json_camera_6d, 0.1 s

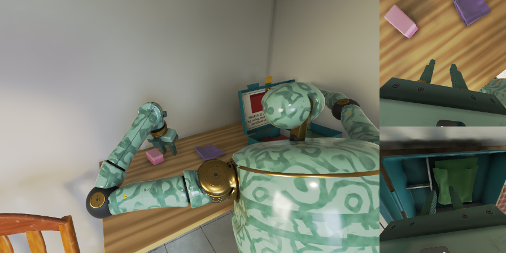R 676 0 1079, 15 95 27, 58 14 -81, 32. L -85 103 761, 22 70 68, 91 10 -39, 38. Base. Camera 544, -8 -91 -40
{"right": {"position": [0.676, 0.000, 1.079], "rotation": [0.803, -0.282, 0.525, 0.575, 0.140, -0.806], "gripper": 0.032}, "left": {"position": [-0.085, 0.103, 0.761], "rotation": [0.341, -0.710, 0.616, 0.914, 0.097, -0.393], "gripper": 0.038}, "base": [0.000, 0.000, 0.000]}

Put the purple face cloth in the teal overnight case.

{"right": {"position": [0.676, -0.018, 1.062], "rotation": [0.818, -0.279, 0.503, 0.559, 0.176, -0.811], "gripper": 0.037}, "left": {"position": [-0.085, 0.103, 0.760], "rotation": [0.340, -0.710, 0.616, 0.914, 0.097, -0.393], "gripper": 0.038}, "base": [0.000, 0.000, 0.000]}
